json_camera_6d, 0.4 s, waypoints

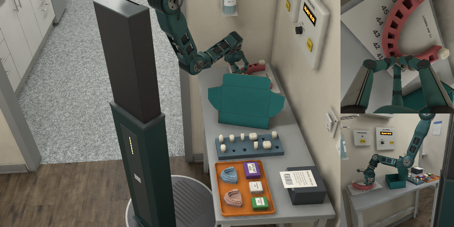R 362 -214 1904, 42 67 61, 44 43 -79, 8, tips 0 -12 151, 11 7 152, -10 6 152. Base. Camera 1135, -7 -77 -63
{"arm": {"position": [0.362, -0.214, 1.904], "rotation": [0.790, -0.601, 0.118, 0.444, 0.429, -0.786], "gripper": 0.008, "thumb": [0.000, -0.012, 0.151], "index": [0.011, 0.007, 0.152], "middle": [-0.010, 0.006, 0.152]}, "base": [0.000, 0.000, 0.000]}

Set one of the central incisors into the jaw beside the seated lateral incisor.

{"arm": {"position": [0.362, -0.214, 1.904], "rotation": [0.790, -0.601, 0.119, 0.445, 0.428, -0.787], "gripper": 0.013, "thumb": [0.000, -0.014, 0.151], "index": [0.013, 0.008, 0.152], "middle": [-0.012, 0.007, 0.152]}, "base": [0.000, 0.000, 0.000]}
